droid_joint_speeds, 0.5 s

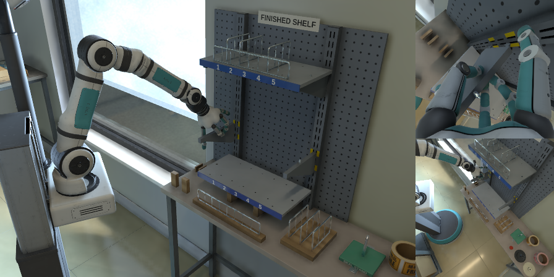R joints -14 15 112 -4 14 86, 674 147 268, 60 13 -79, 33 -94 10, 11, tips 0 -15 146, 89 -29 145, 7 11 145, -7 10 146, -97 -32 142. Torso joints 688. Base. Camera 54 -1169 988, 35 82 -46, 92 -39 0

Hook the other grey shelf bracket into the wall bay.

[0.00, 0.03, -0.05, 0.06, 0.04, -0.08, 0.96, 0.000, 0.000, 0.000, 0.000, 0.000, 0.000, 0.002, 0.000, 0.000, -0.002, 0.002, 0.000, 0.000, 0.000, 0.000, 0.000, 0.000, 0.000, 0.000]
